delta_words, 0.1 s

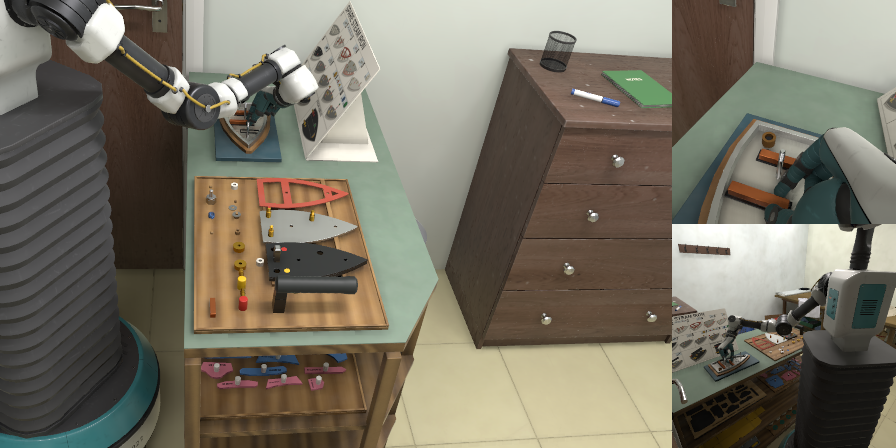R -102 943 1618, -47 88 -6, -13 -1 99, 1, tips 16 36 124, 16 58 125, 7 45 64, -10 43 56, -21 42 52. Base. Camera 979, 8 61 79, 99 -13 0

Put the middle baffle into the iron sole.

R down 1 open 5t500496500i500504500m500500500r500500500l500500500 B500500500
